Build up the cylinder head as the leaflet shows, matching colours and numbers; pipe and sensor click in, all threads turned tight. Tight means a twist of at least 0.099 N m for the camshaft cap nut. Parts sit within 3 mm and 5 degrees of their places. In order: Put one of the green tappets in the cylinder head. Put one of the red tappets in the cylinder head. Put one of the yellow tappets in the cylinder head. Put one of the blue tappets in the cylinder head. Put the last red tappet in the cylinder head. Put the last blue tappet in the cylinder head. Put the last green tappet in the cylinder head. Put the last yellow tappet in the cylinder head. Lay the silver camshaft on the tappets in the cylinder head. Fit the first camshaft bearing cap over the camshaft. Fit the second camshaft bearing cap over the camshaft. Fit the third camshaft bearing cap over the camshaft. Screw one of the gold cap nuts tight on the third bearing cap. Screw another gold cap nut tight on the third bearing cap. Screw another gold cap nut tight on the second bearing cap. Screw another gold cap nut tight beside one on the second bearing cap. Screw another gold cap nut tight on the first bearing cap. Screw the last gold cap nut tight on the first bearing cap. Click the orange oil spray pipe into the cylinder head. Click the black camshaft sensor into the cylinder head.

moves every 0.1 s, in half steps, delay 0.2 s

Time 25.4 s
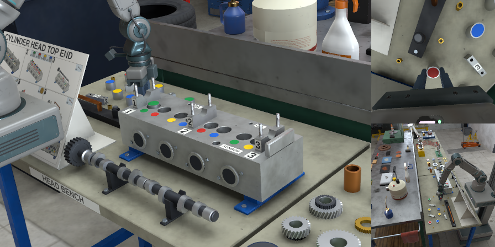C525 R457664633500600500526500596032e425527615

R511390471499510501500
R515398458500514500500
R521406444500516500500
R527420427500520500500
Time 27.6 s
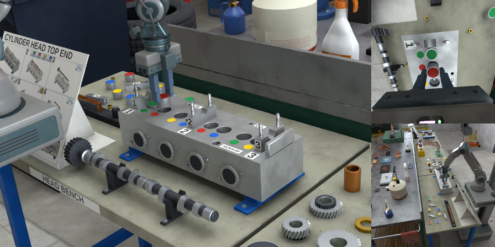C525 R474641584499600500571500570032e422511587

R500508500
R499516499499500499500
R499520499
R499518501
R500522500
R500526500
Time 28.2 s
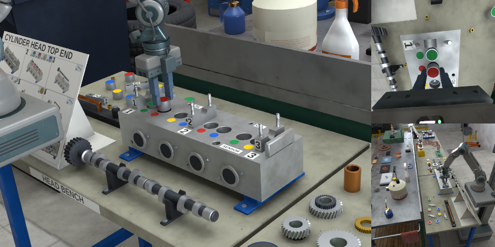C525 R474643584500600500571500570032e424512587

R500520500
R500508500
hold
hold
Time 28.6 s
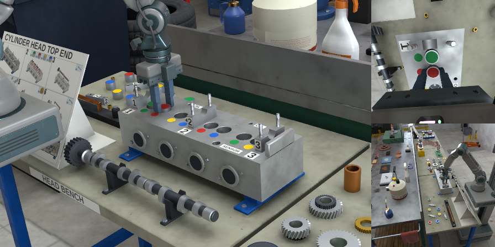C525 R474648584500600500571500570033e427515588

R500500500500500500518
hold
hold
hold
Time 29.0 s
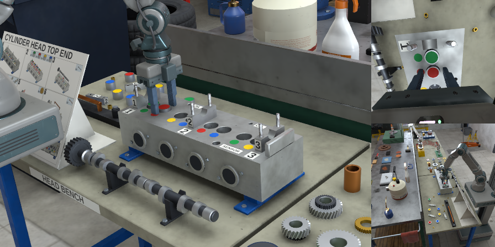C525 R474648584500600500571500570050e427515588

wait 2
R500468503
R500436511
R493420539
R490426568
R488446594
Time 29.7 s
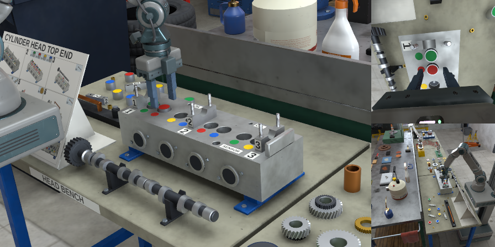C525 R474642585500600500571500570050e423511588

R484468609
R486486616
R486500616
R486510616
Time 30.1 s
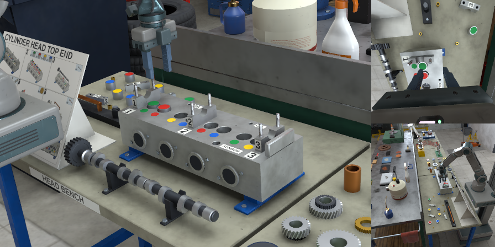C525 R472630603500600500571500570050e412507593

R484518617
R486524616
R486528613
R484532611
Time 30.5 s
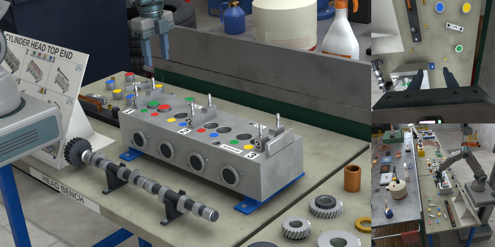C525 R470631627500600499571500570050e411511605

R484536611e508546558
R486542610
R489548604
R486554601
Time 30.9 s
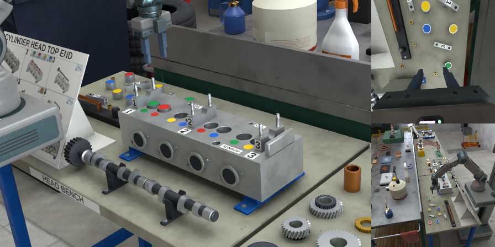C525 R468637648500600499571500570050e411520618

R486560599
R489572590
R492580576
R494576549
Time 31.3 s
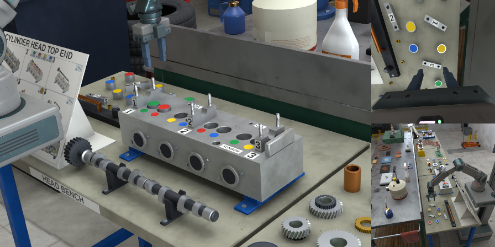C525 R465649673500600499571501570050e413533631

R497564523
R500538506
hold
hold
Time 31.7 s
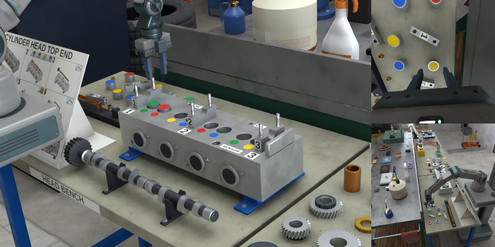C525 R464665684500600499571500570050e415547640

R500498497
hold
hold
hold
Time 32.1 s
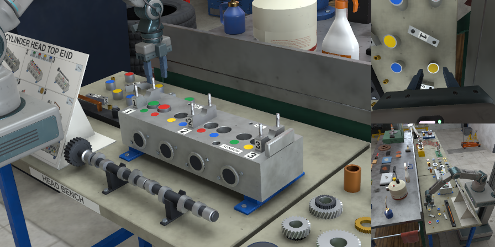C525 R464666684500600500571500570050e415548640

R501516499
R501532499500498503500
R501536499
R500526500
R499514501
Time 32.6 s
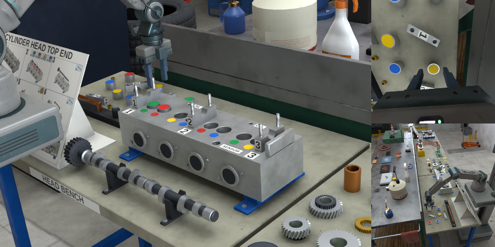C525 R464669684500600500571500570050e416551641

hold
hold
hold
hold
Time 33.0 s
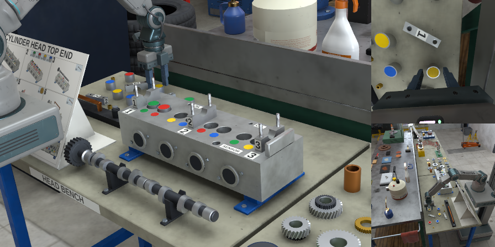C525 R464673684499600500571501571050e418553642

R499500499500500500478
hold
hold
hold
R501498501500500500494
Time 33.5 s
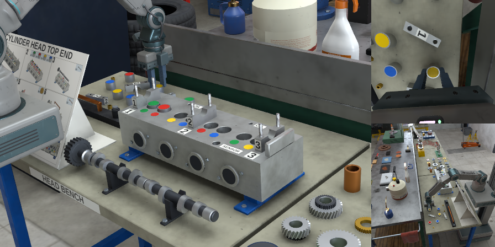C525 R464673684499600500571501571033e418553641

hold
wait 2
R502472493
R503446483
R510430455
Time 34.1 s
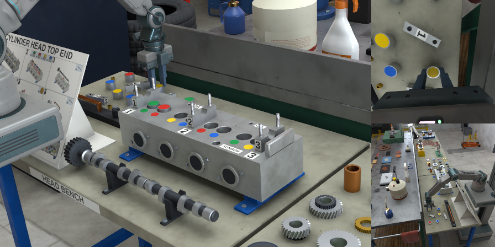C525 R464673684499600500571501571033e418553642

R515434425
R521438409
R521446403
R522452402
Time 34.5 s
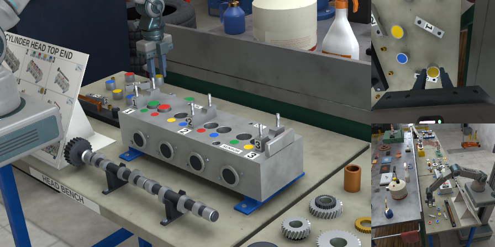C525 R466661675499600500571500571033e417541635

R521454400
R522456399499502499500
R521458397
R523462396
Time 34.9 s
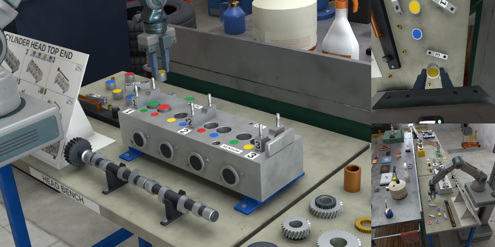C525 R470650655499600500571501571033e418528623

R523464396
R523466396
R523466396
R524470395500500500500
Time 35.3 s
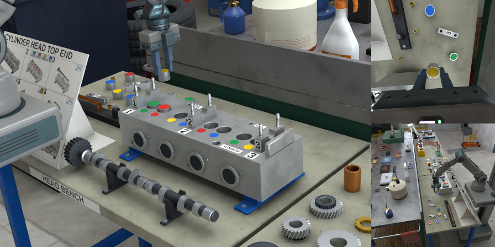C525 R474642633500600500571500570033e418519610

R523472393
R523474393
R523478393
R524484392
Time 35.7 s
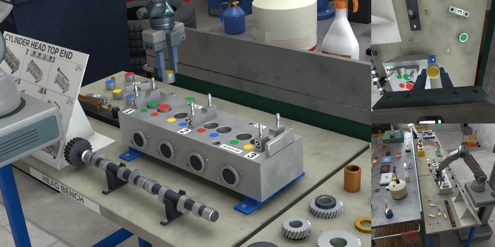C525 R478636611500600500571500570033e419513598

R524490392
R523506393
R521522403
R514538434
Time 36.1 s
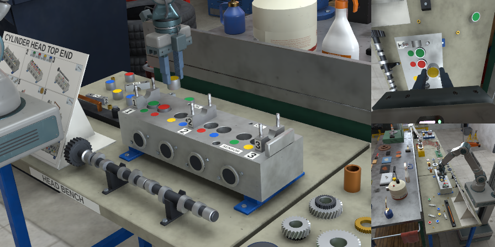C525 R482632588500600500571500570033e421510587

R506544469
R500532492
hold
R500500500
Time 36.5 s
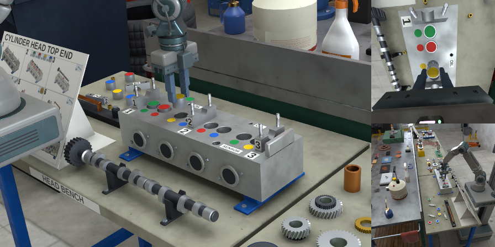C525 R484639573499600500571500570033e428513581

hold
hold
hold
hold
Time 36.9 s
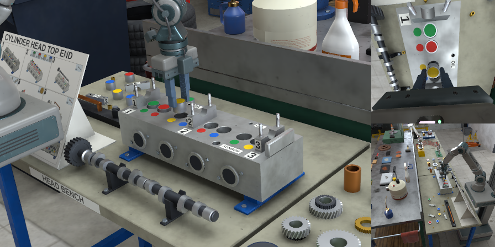C525 R484641573500600500571500570033e429514581

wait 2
R501508499
R503518500
R501522501
R501518501
R500522500
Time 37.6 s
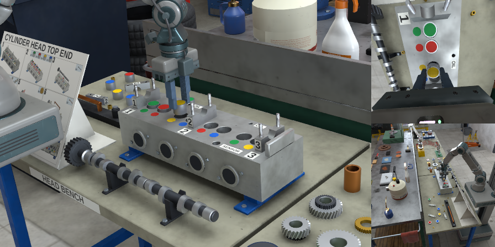C525 R485642573500600500571500570033e430515582

R500528500
R500520500
hold
hold
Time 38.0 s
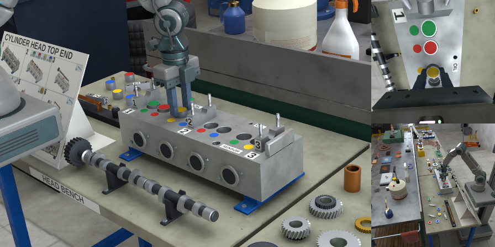C525 R485647573500600500571500570033e433518582

R500500500500500500517
hold
hold
hold
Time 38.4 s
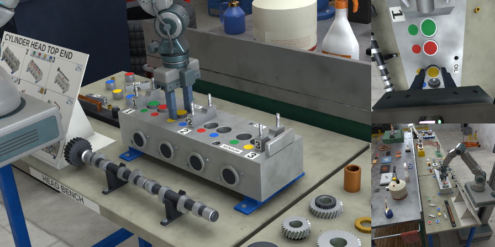C525 R485648573500600500571500570050e434518582

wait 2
R496466510
R488434522
R476422547
R463432571
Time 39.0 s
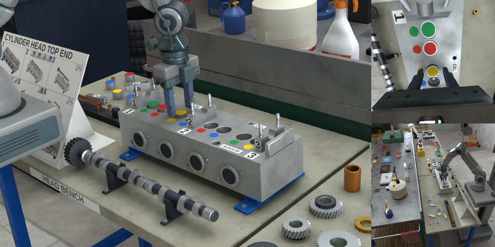C525 R485644575500600500571500570050e432517582

R458450589
R454466599
R451482602
R449494603
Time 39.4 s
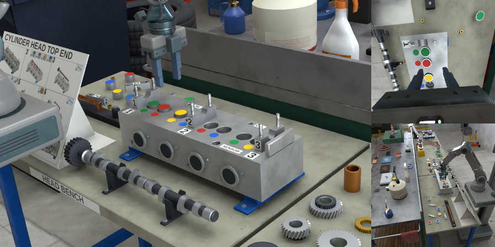C525 R477631590500600500571500570050e418509587

R449504603
R451510605
R451516605
R452522603
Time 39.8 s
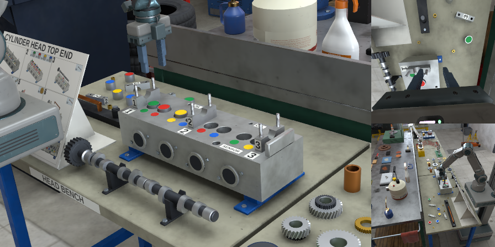C525 R467630612500600500571500570050e410507594

R452528601
R451534599
R452540598
R454546596
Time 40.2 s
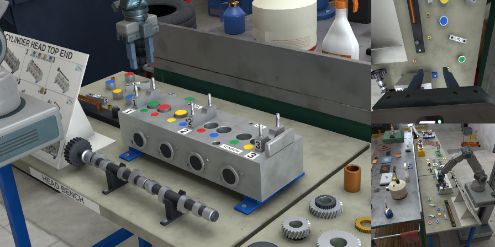C525 R458635634500600499571500570050e407510605

R457554591
R460564585
R463576577
R467584567
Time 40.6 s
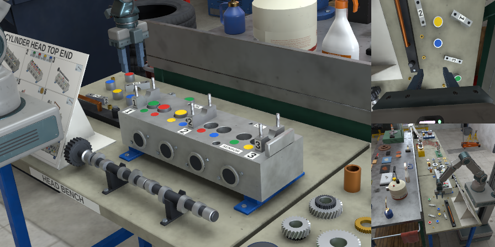C525 R449646654500600499571500570050e405517618

R478584546
R488574525
R496546510
hold
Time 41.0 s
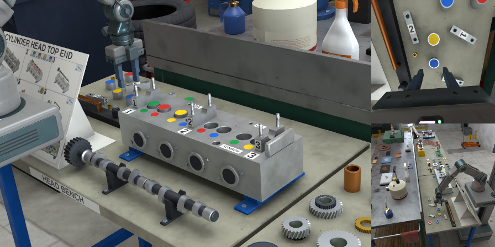C525 R443663666500600499571501570050e406530632

hold
hold
hold
R503516500
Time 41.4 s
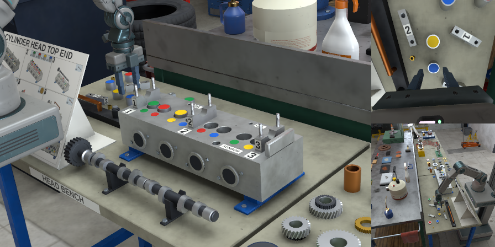C525 R443667667500600500571500570050e407534635

R503530500
R501534499
R500526500
R500514500
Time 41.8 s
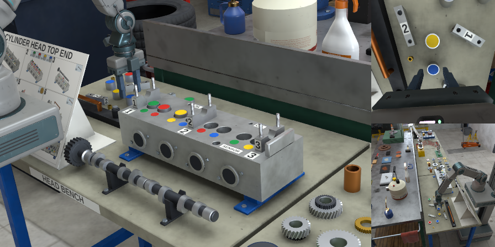C525 R444671667500600500571500570050e408536636

hold
hold
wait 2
R500500500500500500479
hold
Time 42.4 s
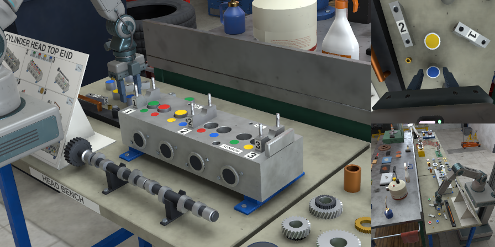C525 R444673667500600500571500570050e410539637

hold
hold
R500500500500500500494
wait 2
R501470499e499478484
R503438494
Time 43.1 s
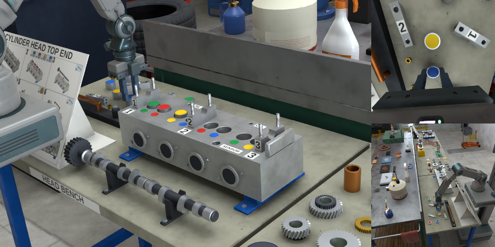C525 R443673667500600500571500570032e410539637

R510412479
R518406461
R530410444
R534418432
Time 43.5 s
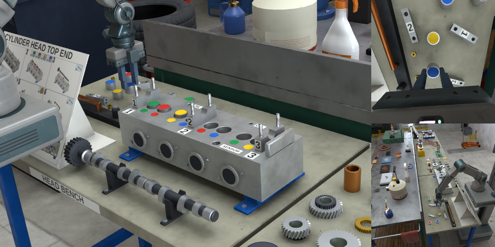C525 R445660664500600500571500570032e408531632

R540428423
R542436419
R545444413
R546448412
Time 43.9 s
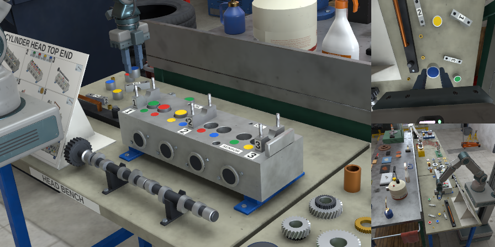C525 R452643649500600500571500570032e406518618

R546454409
R548458408
R549462406
R551464405
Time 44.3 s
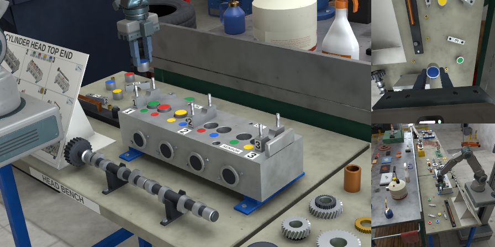C525 R460634633500600500571500570032e407510605

R549470404
R551476402
R551480402
R551484402
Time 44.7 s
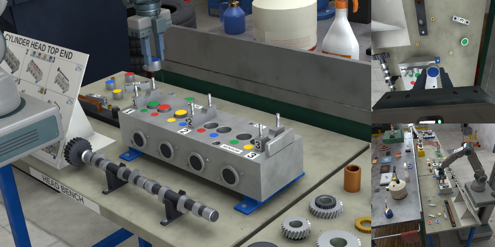C525 R470626610500600500571500570032e409506594

R552492401
R552500401
R551512402
R548524405
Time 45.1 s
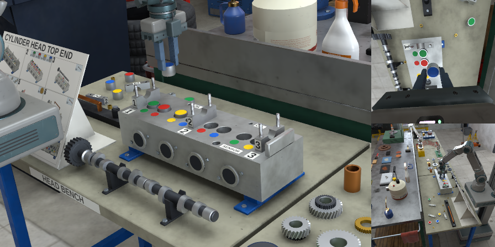C525 R481623589500600500571500570032e414506587

R545546416
R537564432500500500500
R521570458
R510560482
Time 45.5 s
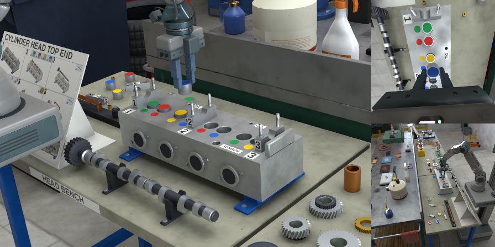C525 R489629572500600500571500570032e424511581

R502536496
hold
hold
hold
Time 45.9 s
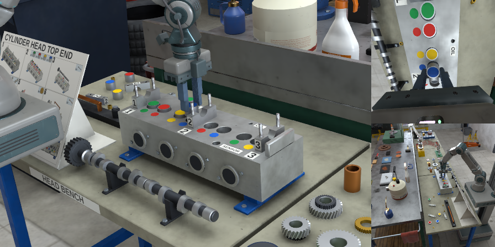C525 R492641566499600500571500570032e433517579

hold
R500500500
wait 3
R501508499
R503516497
R501520499
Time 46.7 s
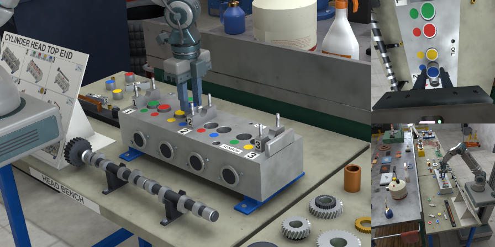C525 R492641566499600500571500570032e433517579

R501518499
R500522500
R500526500
R500520500
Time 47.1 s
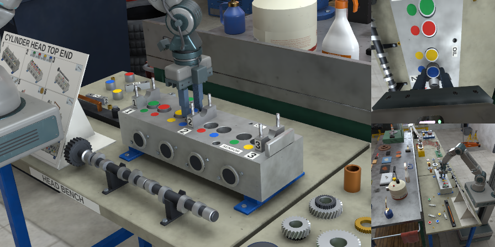C525 R492645566499600500571500570032e436519579

hold
hold
R500500500500500500518
hold
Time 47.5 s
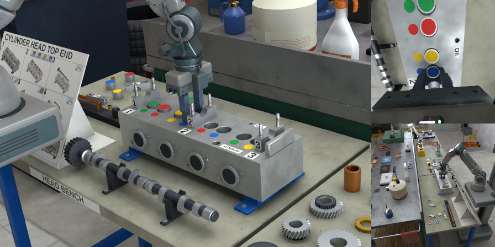C525 R492648566500600500571500570032e438521579

hold
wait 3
R494468514500498500500
R486438532500494500500
R476428562500488500500
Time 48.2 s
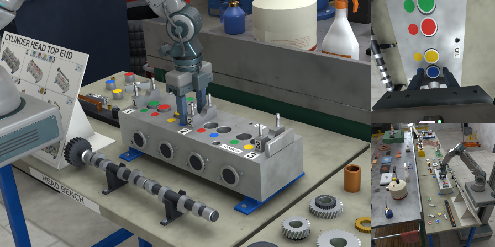C525 R492648566500600500571500570050e438521579

R465440583499482501500
R463454598499480501500
R459466605500478500500
R456478608500478500500
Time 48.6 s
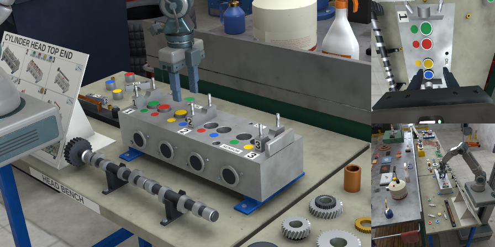C525 R488636577499600500565501576050e427513584

R458486609500478500500
R458492609500478500500
R458496609500478500500
R458498609500478500500
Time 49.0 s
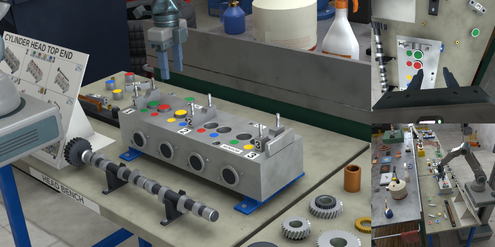C525 R480630600500600499553501585050e418510591

R458502609501478501500
R456506611501478501500
R458508609500478500500
R456510611500478500500
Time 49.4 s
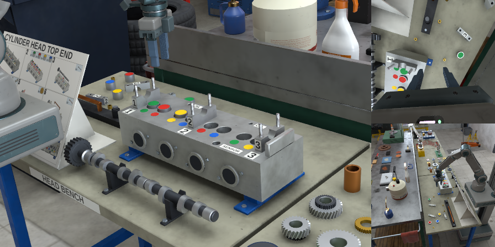C525 R471630623500600499538501592050e413510599

R458514609501478499500
R458518609503478500500
R459518608501478501500
R458522606500478500500
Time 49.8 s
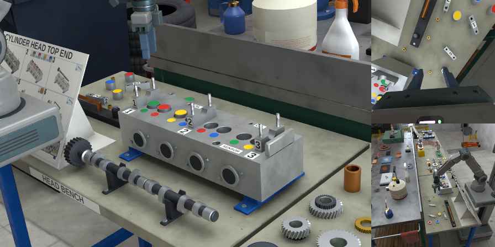C525 R463632646500600499523501597050e410514609

R458524606500478500500
R458528606500478500500
R459530605501478501500
R459536605503478500500
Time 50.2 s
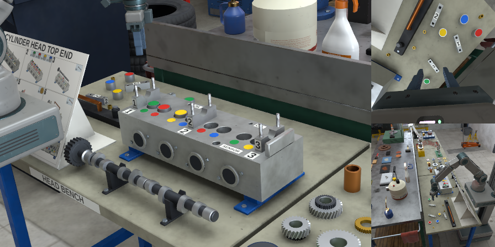C525 R455637669500600499507501600050e409521621

R461540604501480499500
R461546601500480500500
R462552597500480500500
R465562591503482500500
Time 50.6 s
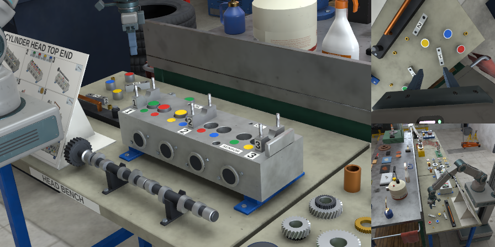C525 R447644692500600499491501600050e408532633

R470570581503484500500
R477576560501488499500
R488572536500492500500
R495546515
